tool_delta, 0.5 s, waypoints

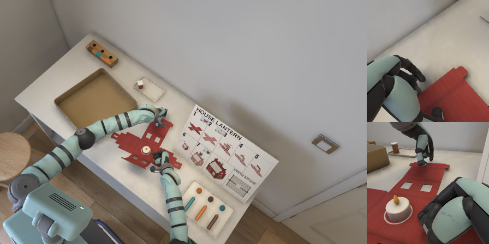R -33 1538 532, -66 66 36, 48 0 88, 0, tips 18 37 68, 14 41 105, 5 37 63. L 1 1534 710, 10 98 -19, -42 -13 -90, 30, tips 13 -10 91, 13 -69 91, 5 -37 63. Base. Camera 1549, 6 91 42, 100 -7 0

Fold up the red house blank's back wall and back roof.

R495501505500499501500t500500500i497514502m500499500 L495516516492500497499t500500500i500500500m500500499 B500500500
